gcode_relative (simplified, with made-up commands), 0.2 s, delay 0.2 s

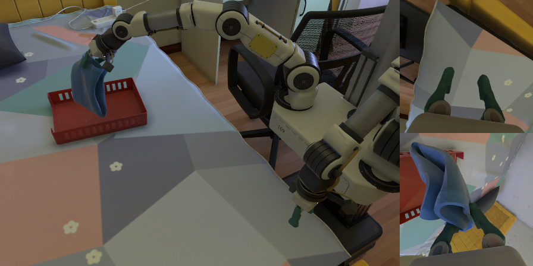R 620 -562 290, 59 -39 -71, 81 24 54, 8. L 323 162 186, 0 0 -100, 98 21 0, 45. Camera 780 434 874, -37 -63 -68, -87 49 3

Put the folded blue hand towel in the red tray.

T1 G91 G1 X7.5 Y-18.1 Z-7.4 A0.1 B-3.9 C-6.5 S4.3
